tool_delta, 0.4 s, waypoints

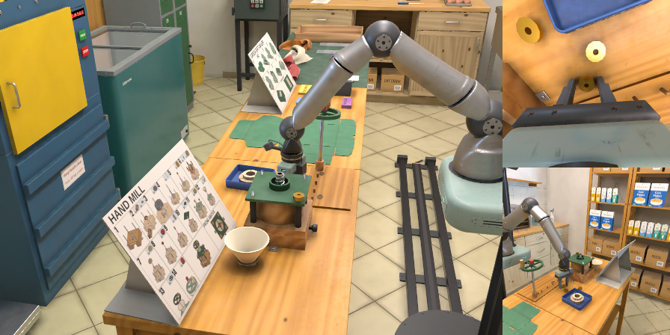R 110 837 1441, 0 100 0, 52 0 86, 42. Base. Camera 851, -1 46 89, 100 2 0

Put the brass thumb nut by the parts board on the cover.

R500500500500500500458 B500500500
